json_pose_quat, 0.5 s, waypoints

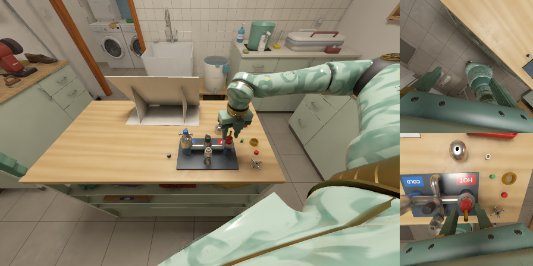R 390 -306 127, 0 0 -100, -27 -96 0, 39. L 413 303 281, 0 0 -100, 0 -100 0, 110. Base. Head -27 48. Camera 130 -35 539, 59 -30 -75, -45 -89 0
{"right": {"position": [0.390, -0.306, 0.127], "rotation": [0.001, 0.991, -0.134, 0.000], "gripper": 0.039}, "left": {"position": [0.413, 0.303, 0.281], "rotation": [0.000, 1.000, 0.000, -0.001], "gripper": 0.110}, "base": [0.000, 0.000, 0.000], "head": [-0.470, 0.842]}

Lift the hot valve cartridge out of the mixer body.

{"right": {"position": [0.389, -0.305, 0.107]}}
